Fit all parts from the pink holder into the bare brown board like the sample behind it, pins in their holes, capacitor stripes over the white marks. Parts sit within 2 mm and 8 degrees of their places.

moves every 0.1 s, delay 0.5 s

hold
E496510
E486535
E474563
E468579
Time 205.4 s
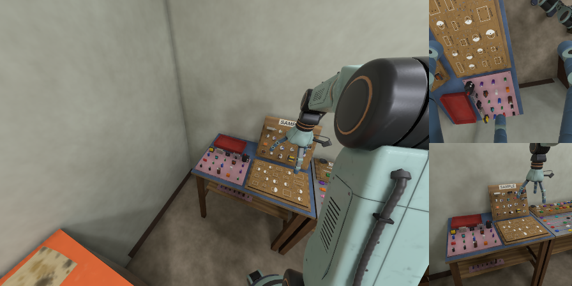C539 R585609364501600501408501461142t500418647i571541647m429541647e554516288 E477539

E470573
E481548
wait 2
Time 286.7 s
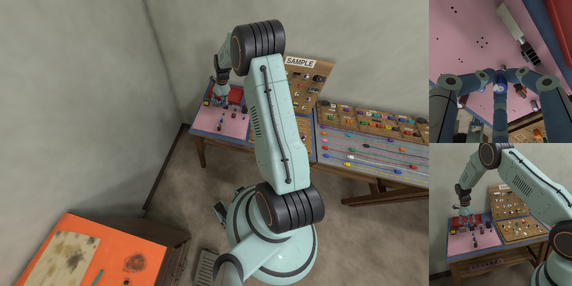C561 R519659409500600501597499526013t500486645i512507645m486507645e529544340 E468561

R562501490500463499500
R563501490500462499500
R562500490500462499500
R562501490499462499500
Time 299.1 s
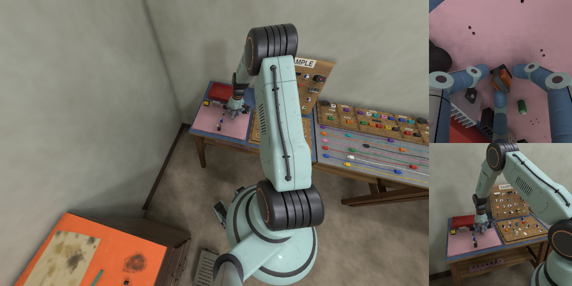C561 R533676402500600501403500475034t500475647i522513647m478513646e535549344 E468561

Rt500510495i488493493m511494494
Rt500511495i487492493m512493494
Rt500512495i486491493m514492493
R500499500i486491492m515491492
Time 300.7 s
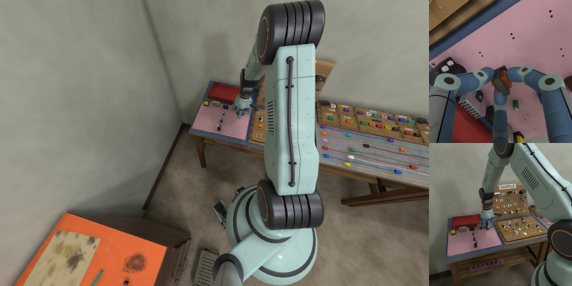C561 R545665389500600502403501475019t500483646i515509646m484509646e542533333 E468561

R518506481
R511509488
R505509494i490493495m510494495
R501506498
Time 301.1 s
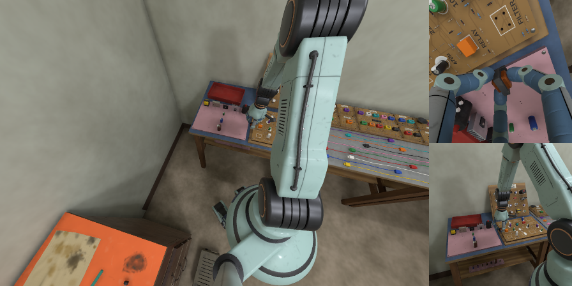C561 R561664372500600502403501475019t500483646i515509646m484509646e549527327 E468561

hold
hold
Rt500508496i491494495
Rm509494495
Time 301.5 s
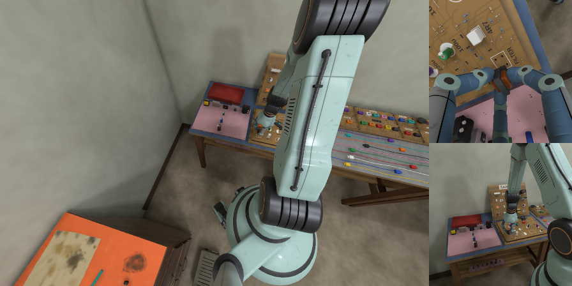C561 R568667364500600501403501475019t500483646i515509646m484509646e552528327 E468561

R500501501
R501505501500499500500t500509496m510494495
R501509500499498501500t500510496i490493494m511493494
R501508500i489492494m512493494
R501507500500500500500
R500506500
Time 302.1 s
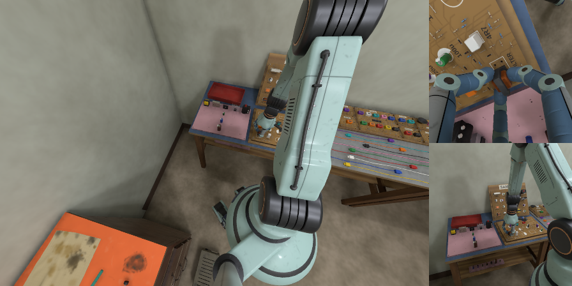C561 R568668364501600501403501475019t500483646i515509646m484509646e552528328 E468561

R500506500i490493494m511493494
R500504500
Rt500509496i490493495m510493495
R500501500
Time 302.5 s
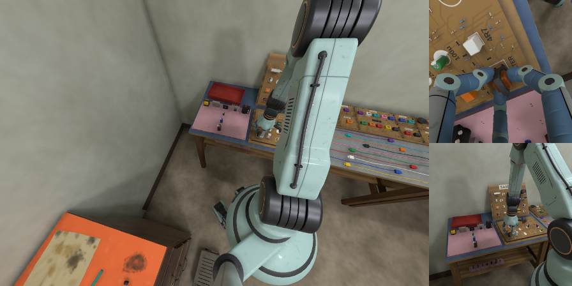C561 R568672364500600500404500474019t500483646i515508646m484509646e553531330 E468561

hold
Rt500507497i493495496m508495496
Rt500502499i497498499m503498499
R500500500t500499500i501500500m499500500
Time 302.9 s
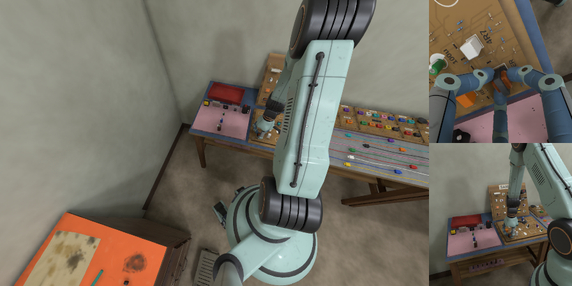C561 R568674364500600501403500474019t500483646i515509646m484509646e554532331 E468561

R500499500t500497500i503501500m497501500
R500498500t500495500i504502500m496502500
R500493500t500492500i506504500m494504500
R498487501t500494500i505503500m496503500
R485481504t500497500
R469479506
R454482510
R445486512
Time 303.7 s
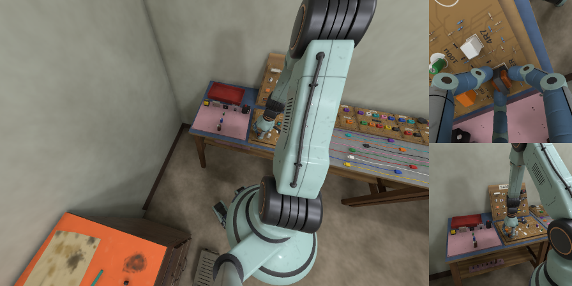C561 R568673364500600501403500474027t500478646i518510646m480511646e553531330 E468561

R441488513
R441488513
R441488512500501501500
R443490512
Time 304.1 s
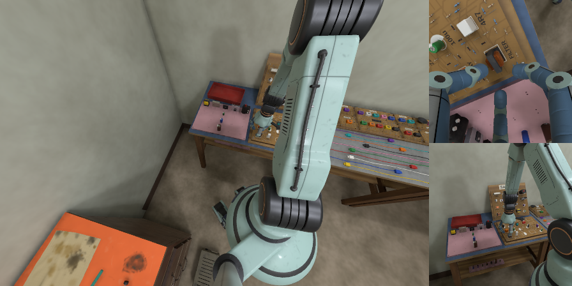C561 R559665366500600501403500474036t500474647i522513646m477513646e545526326 E468561

R447501512
R454513510
R470523506
R487528503
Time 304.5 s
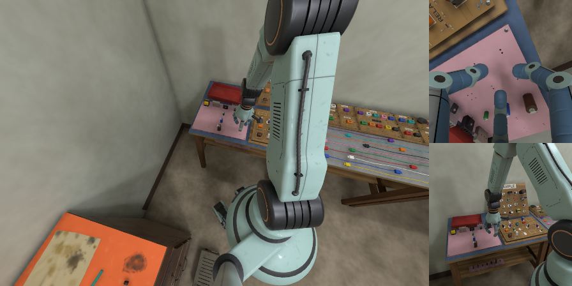C561 R533659372501600501403501474036t500474647i522513646m477513646e533525323 E468561

R497527501
R500522501
R500515500
R500510499
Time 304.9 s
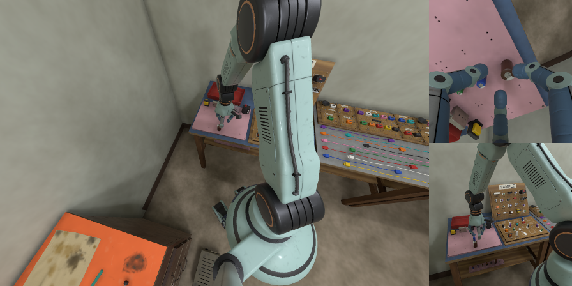C561 R511661377500600501403500475036t500474647i522513646m477513646e523531327 E468561

hold
R501501500
hold
hold
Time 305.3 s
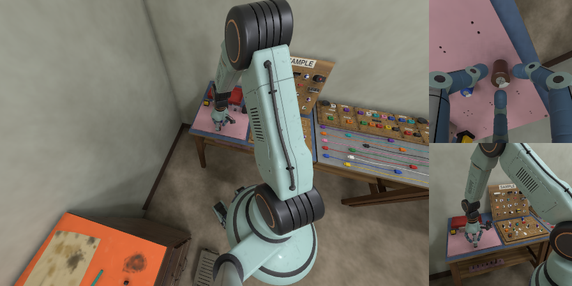C561 R509672378500600501403500475036t500474647i522513646m477513646e521537332 E468561

R500501500t500505500i496498500m504498500
R499501501m508496500
R499500501500501499500t500505500m503498500
Rt500505500i496498500m503498500
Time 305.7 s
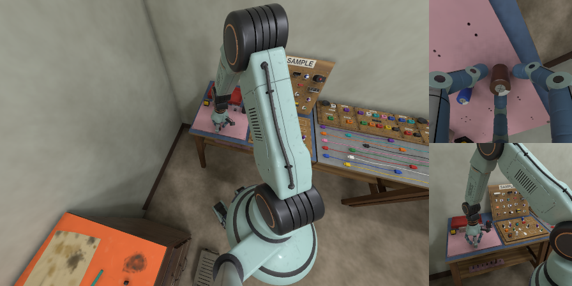C561 R509674377499600501403500475036t500474647i522513646m477513646e521538332 E468561

Ri496498500m503498500
Rt500502499i497498499m503498499
Rt500506497i492495496m508495496
Rt500508496i490493494m510494495
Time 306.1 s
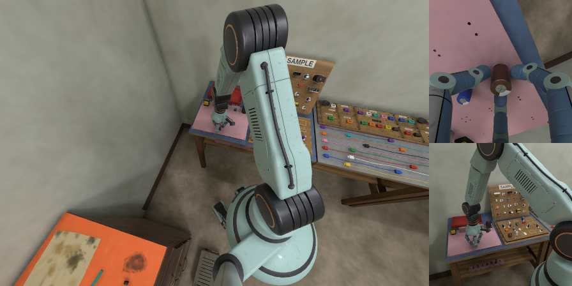C561 R509674378500600501403500475026t500479647i519511646m482511646e521538333 E468561

hold
R500499500t500508497i490494495
R500494500m509495496
R501488499501502500500
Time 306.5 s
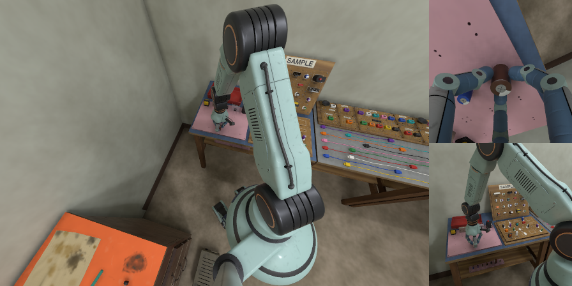C561 R509674378500600501403500476021t500481646i517510646m484509646e521538332 E468561

R503480499501509500500
R507473498500518500500
R520473495499528500500
R533476493500537500500
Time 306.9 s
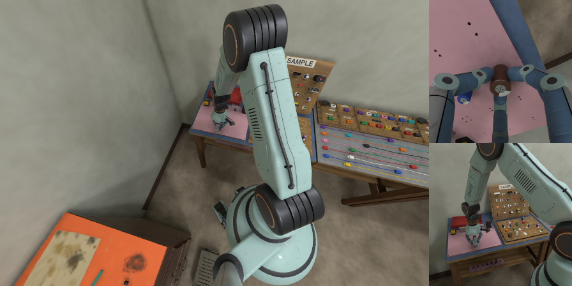C561 R509673378500600501403500476020t500482646i516509646m485508645e521537332 E468561

R541485491500541500500t500509496i489492495m511494495
R544494490500541500500t500511495i488491494m513493494
R545499490500540500500t500512494i486491492m514492492
R546499489500541500500m514492493
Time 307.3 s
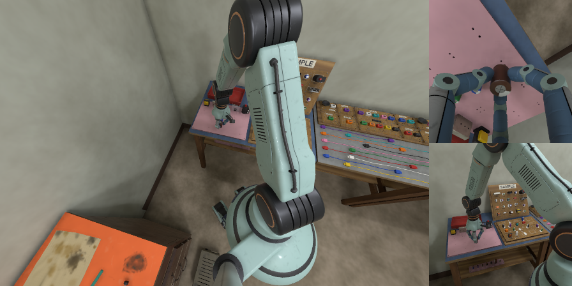C561 R514663376500600501400500502020t500482646i516510646m485508645e525530326 E468561

R546499489500541500500m513493493
R545500489499540500500i486491492
R545500489499540500500
R547499489500541499500
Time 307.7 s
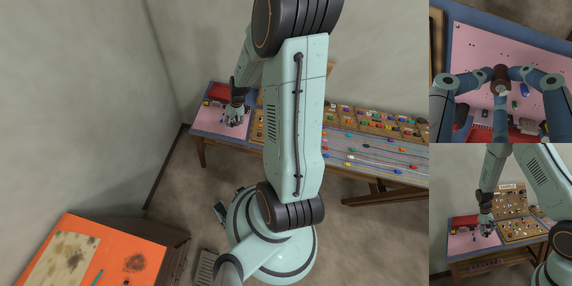C561 R533659372500600502420499560019t500482646i516509646m485508645e534524322 E468561

R547499489500541499500
R546499489500541500500
R546500489500541500500
R545500489500540499500
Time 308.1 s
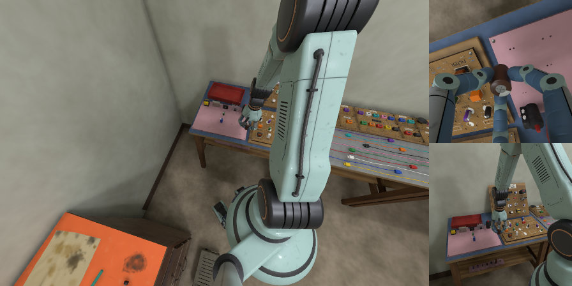C561 R553658367500600501471499596019t500483646i516509646m485509645e544522321 E468561

R542501490499540499500
R538504491500540500500
R532509493500541499500
R524513494500540499500
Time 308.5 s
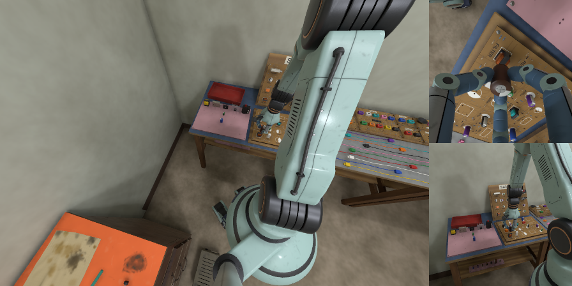C561 R574658362500600501534499594019t500483646i516509646m485509645e554522320 E468561

R513514497500531500500
R506514499500522500500
R502510500500512499500t500509496i488492494m511493494
R500506500t500507497i491493495m508494496
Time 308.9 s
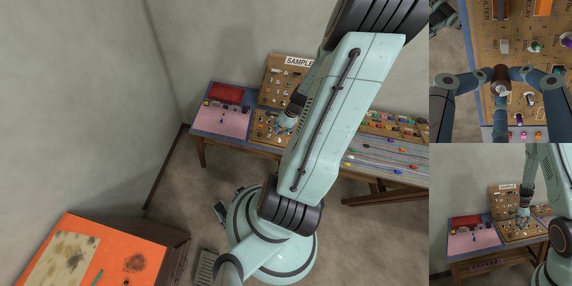C561 R591660358500600501582499557019t500483646i516509646m485509645e563524321 E468561

hold
hold
Rt500508496
hold
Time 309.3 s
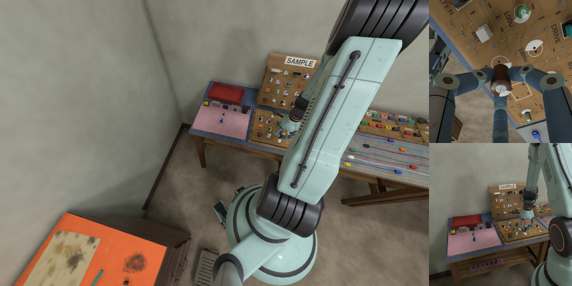C561 R595666357501600501597499524019t500482646i516509646m485509645e567527324 E468561

R500501500
R500504499500501501500
R501508499
R501508499
R500506500
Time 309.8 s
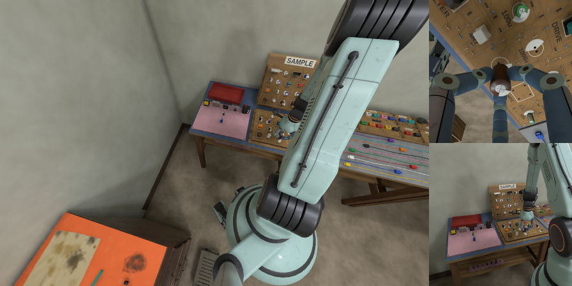C561 R594666357501600501597499524020t500482646i516509646m485508646e567528324 E468561

R499506500
R500507500
hold
R500501500
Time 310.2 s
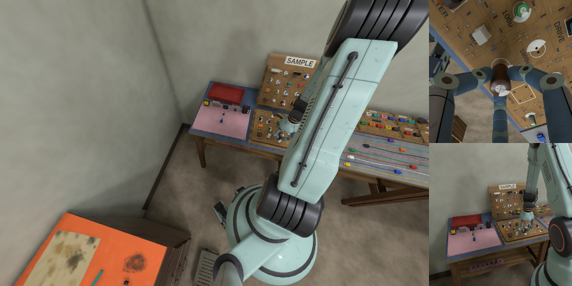C561 R595669357500600501597500523020t500482646i516509646m485508646e568529326 E468561

Rt500510496i489493495m510494495
Rt500509497i491494496m509495496
Rt500507497i493495496m507496496
R500500500t500502499i497498499m502498499
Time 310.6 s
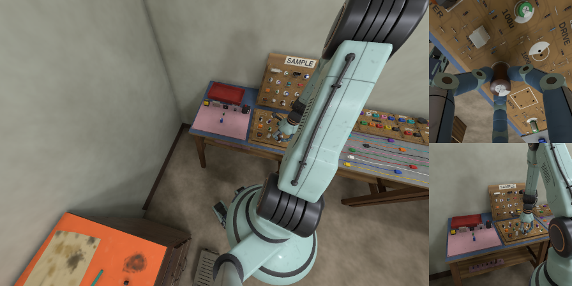C561 R595671357500600501597500524019t500482646i516509646m485508646e569531327 E468561

Rt500499500i501500500m499500500
R500499500t500497500i503501500m497501500
R500498500t500495500i504502500m496502500
R500493500t500488500i510506500m489507500
R500486500t500490500i508505500
R500479500t500494500
R497474502i502502500
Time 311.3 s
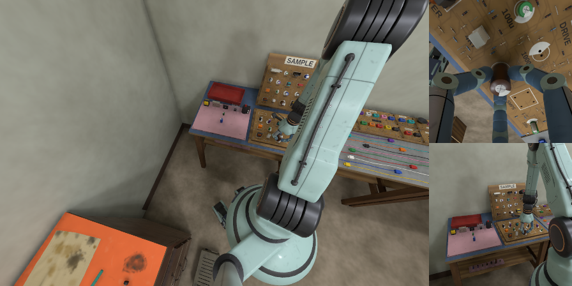C561 R595671356500600501597500524023t500480646i518510646m483509646e569531327 E468561

R484479510m499501501
R470486521
R457494530
R450500535
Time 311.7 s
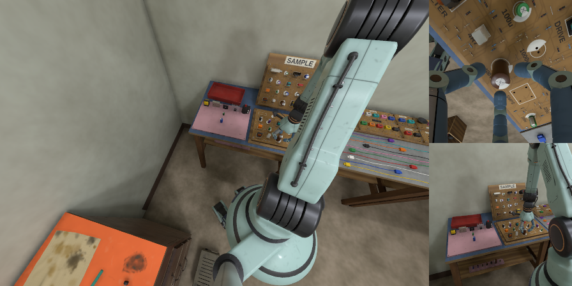C561 R595665357500600501597500524045t500469646i526514646m474515646e567527323 E468561

R447502536
R447502536
R447502536
R446502537
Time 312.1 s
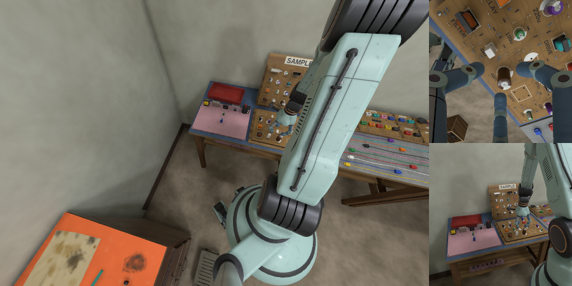C561 R582658365500600501597499523046t500469646i527515646m472516647e558524322 E468561

R447503537
R446503537
R446502536
R447502536
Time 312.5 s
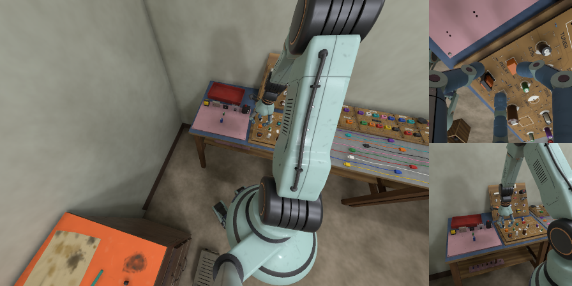C561 R559659381501600500597499523046t500469646i527515646m473516647e547528328 E468561

R447503537
R447503537
R448502536
R448502536
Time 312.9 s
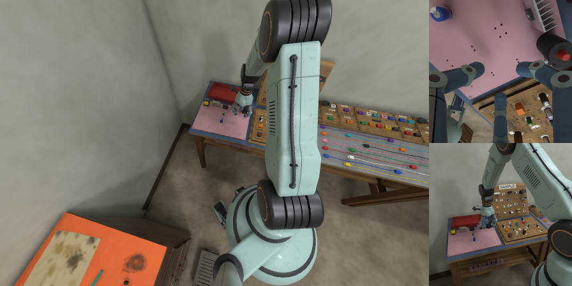C561 R535660397500600500597499523046t500469646i527515646m473516647e536537335 E468561

R450504535
R455507532501499500500
R466513524
R476519516
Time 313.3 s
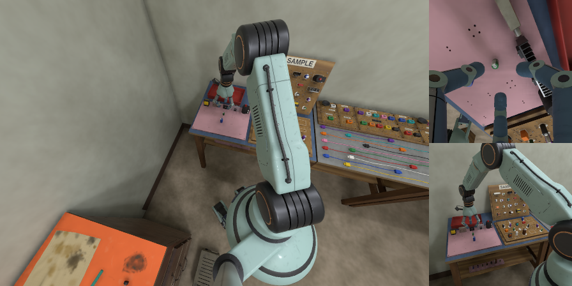C561 R512661414500600500597500523046t500469646i527515646m473516647e525550342 E468561

R489521509
R497520503
R500516501
R500510500
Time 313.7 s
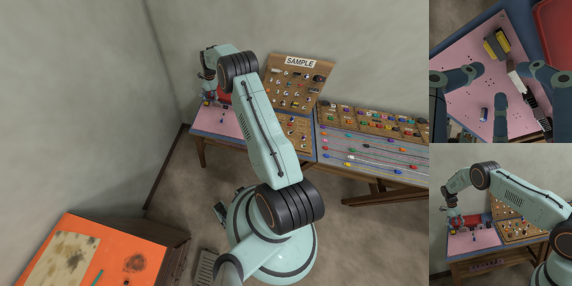C561 R492664427501600500597499524046t500469646i527515646m473516647e517572349 E468561

R500505500
hold
hold
R501500500
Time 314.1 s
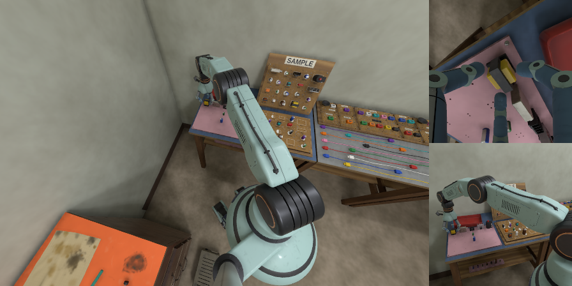C561 R489672429500600501597499524046t500469646i527515646m473516647e515582350 E468561

Rt500504501i497498501m505497500
R500501500
R500501500499500500500t500505500i496498500m505497500
Rt500506500i495497500m505497500
Rt500504499i496498499m503498499
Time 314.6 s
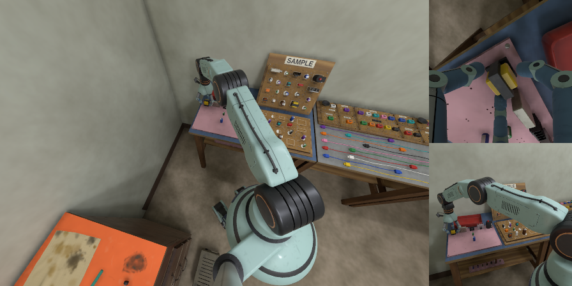C561 R489674429500600501597499524046t500469646i527515646m473516647e515582351 E468561

Rt500509496i488493495m511494495
Rt500513494i484491492m516491492
Rt500511495i486492493m514492493
Rt500512496i485492493m515491493
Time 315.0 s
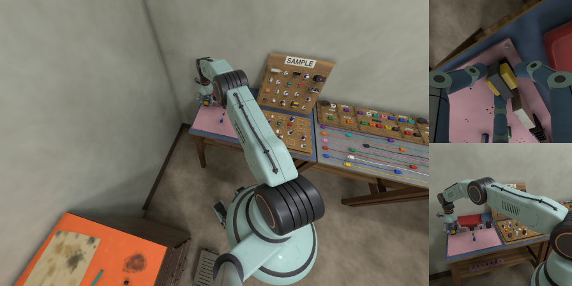C561 R490674429500600500597500524037t500474647i524513647m477513647e515584351 E468561

Rt500512495i485491492m516490492
R500499500
R500494500i485491493m515491492
R501487500t500511495i486492493m514491493
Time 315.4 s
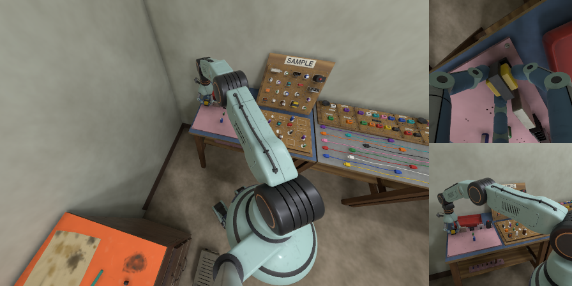C561 R490674429500600500597500524029t500477646i520511646m481512646e515584351 E468561

R502473499
R506460496
R517452490i487492494
R529457482
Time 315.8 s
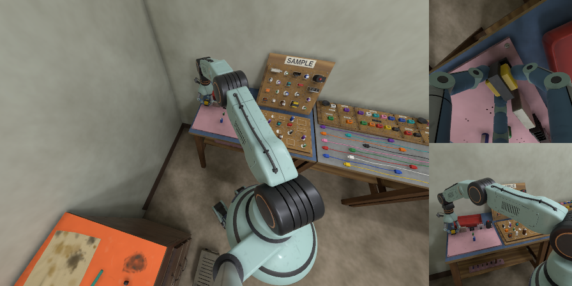C561 R490673429500600500597500524029t500478646i520511646m481511646e515583351 E468561

R542473474i486492493
R550491469
R554500467
R554502467
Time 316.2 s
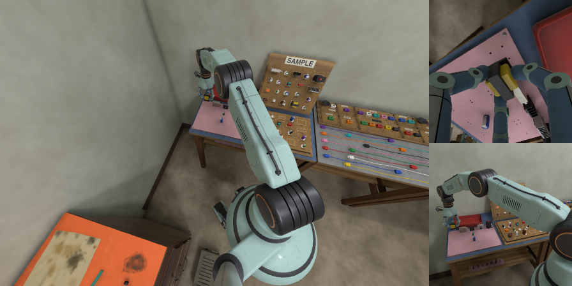C561 R493658427500600501597500524029t500477646i520511646m481511646e518568348 E468561

R553502467
R555502466
R554502467
R553502468
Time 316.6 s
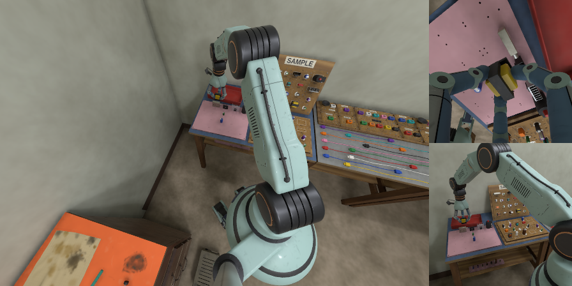C561 R514651414500600501597500524029t500477646i520511646m481511646e527545340 E468561

R553502468
R553502467
R553502467
R553502467
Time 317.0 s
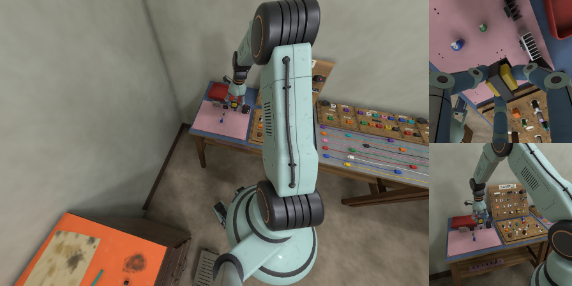C561 R538652399500600501597500524029t500478646i520511646m481511646e538534333 E468561

R554502467
R553502468
R553502468
R554502468
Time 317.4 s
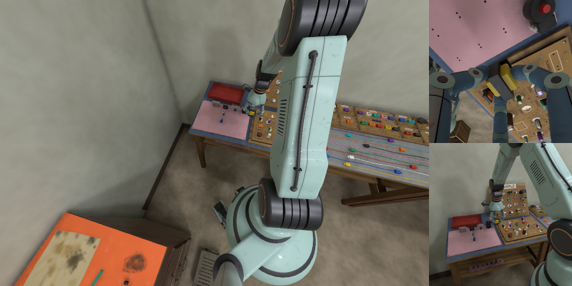C561 R561654385500600501597500524029t500478646i520511646m481511646e548527327 E468561

R553502468
R551504468
R543512474
R533520481
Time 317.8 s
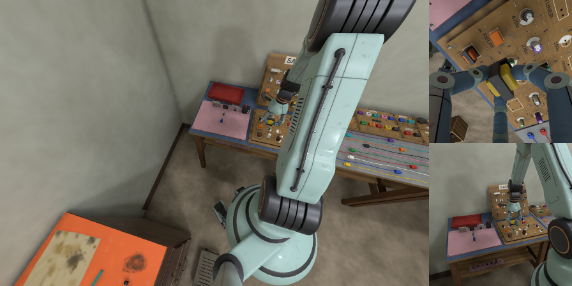C561 R585655370500600500597500524029t500478646i520511646m481511646e559524322 E468561

R520522489
R508520495
R502514499
R500507500
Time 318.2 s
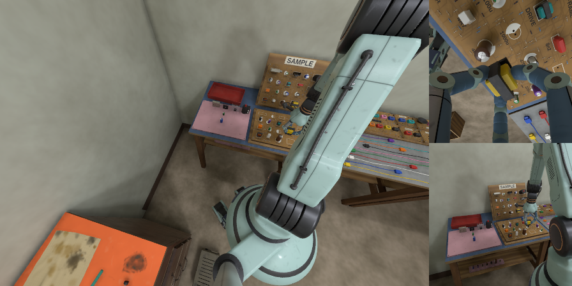C561 R607657356500600500597500524029t500478646i520511646m481511646e572525319 E468561

R500502500
hold
R500500500
hold
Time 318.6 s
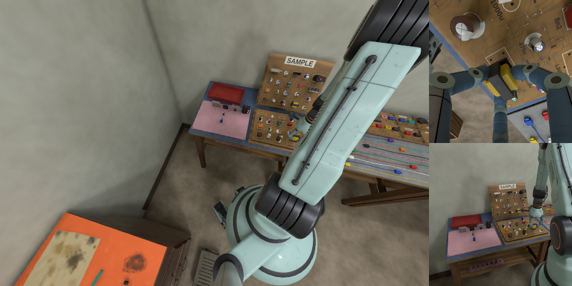C561 R613666353500600500597500524029t500478646i520511646m481511646e578530322 E468561

R500501500
R499504500
R499508500
R499509500
R499507501
R500506501501499500500m514490492
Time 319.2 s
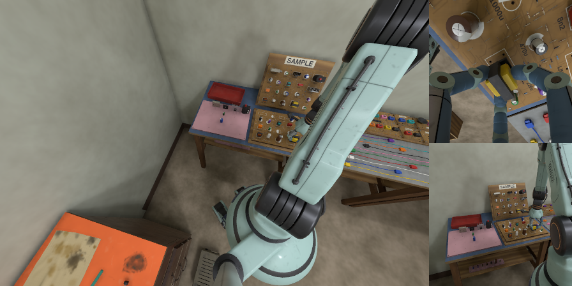C561 R613667353501600500597499524029t500478646i520511646m481511646e578531323 E468561

R500506500
R500504500500500500500
hold
Rt500513495i485491493m516489492
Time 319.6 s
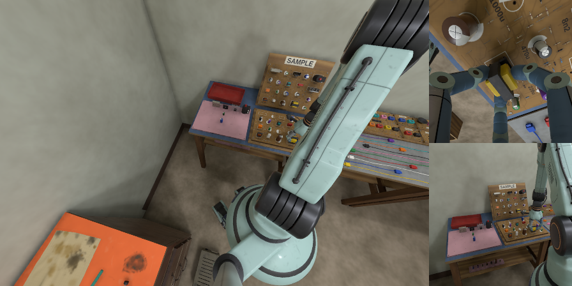C561 R612670353501600500597499524029t500478646i520511646m481511646e579533324 E468561

Rt500513494i484491492m516489491
Rt500510496i488493495m512492494
Rt500503499i496498499m504497499
R500500500t500499500i501501500m499501500
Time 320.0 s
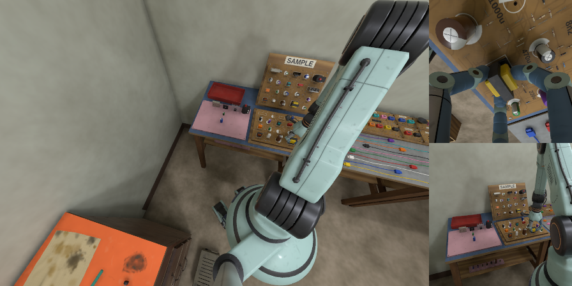C561 R612672353501600500597499525029t500477646i519511645m480511646e580534325 E468561

R500499500t500497500i503501500m497502500
R500498500t500496500i504502500m496502500
R500493500
R498486500t500497500m498501500
R492475505500502500500t500498500i502501500m498501500
R482467512500503500500t500498500m498501500
R467474522500504500500i502501501
R454486531500506500500m499501501
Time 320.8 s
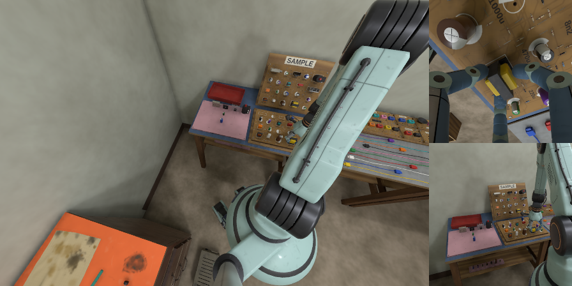C561 R612670353501600500597499525038t500473646i523513646m476513646e579533324 E468561

R448494535500507501500
R446497536500507501500
R446498535500507501500
R447499536500507500500
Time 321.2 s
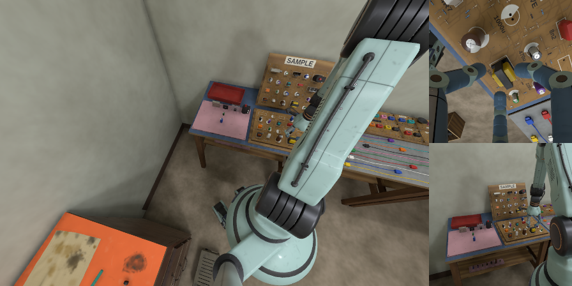C561 R604659359501600501598499521042t500471646i525514646m474514646e570526321 E468561

R447499536500507500500
R446499536501507501500
R446498535501507501500
R448498534500507501500
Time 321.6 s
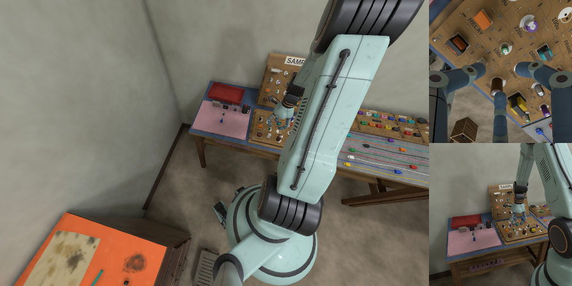C561 R581657374501600500599499510044t500470646i526515647m474515647e557526325 E468561

R447499535500507501500
R447499536501507501500
R446498536501507500500
R447498535501507500500
